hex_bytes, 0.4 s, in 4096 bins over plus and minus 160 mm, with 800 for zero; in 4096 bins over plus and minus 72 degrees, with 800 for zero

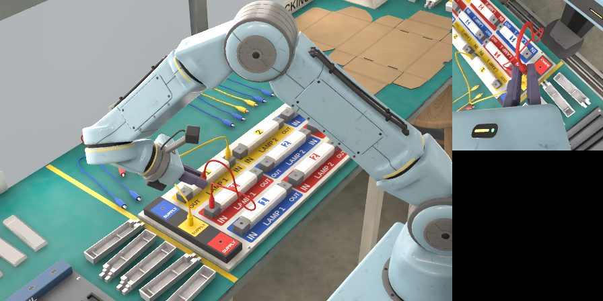R -79 772 916, 74 64 20, 26 0 -96, 10. Base. Camera 1750, -2 61 79, 100 4 0

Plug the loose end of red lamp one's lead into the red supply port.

55796BA088F08E2757FFF800800800
